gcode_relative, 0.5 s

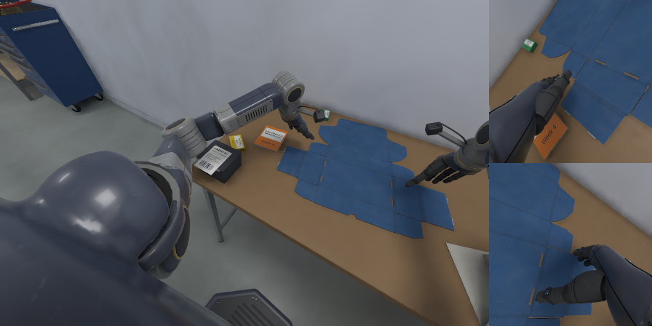R 691 -164 881, -27 3 -96, 96 -10 -27, 92, tips 49 9 124, 22 117 119, 4 116 124, -13 111 120, -28 105 102. L 585 238 881, -27 4 -96, -95 15 28, 29, tips 56 -103 75, 26 -142 100, 4 -154 102, -18 -145 97, -39 -118 91. Base. Head 39 49. Camera 96 50 1357, 51 42 -75, 63 -78 0

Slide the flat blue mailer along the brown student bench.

T1 G91 G1 X0.0 Y0.0 Z0.0 A0.0 B0.0 C0.0 S30.0
T1 M100 (thumb) -13.6 60.0 -37.5
T1 M100 (index) 2.5 16.0 -16.0
T1 M100 (middle) 0.1 24.7 -18.0
T1 M100 (ring) -3.7 24.2 -18.5
T1 M100 (little) -8.7 11.7 -11.0
T2 G91 G1 X0.0 Y0.0 Z0.0 A0.0 B0.0 C0.0 S30.1
T2 M100 (thumb) 1.3 1.3 0.0
T2 M100 (index) 0.3 -1.1 -1.6
T2 M100 (little) -0.7 -3.3 -3.2
